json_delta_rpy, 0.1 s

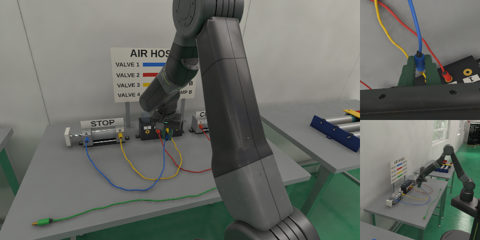R 540 284 948, 26 0 -97, -2 100 0, 14. Base. Camera -175 147 1423, 87 11 -47, 16 -98 7

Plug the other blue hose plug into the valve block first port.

{"arm": {"position": {"x": 3.5, "y": 15.0, "z": -0.1}, "rotation": {"roll": 0.2, "pitch": 0.0, "yaw": 4.0}, "grip": 0.00}}
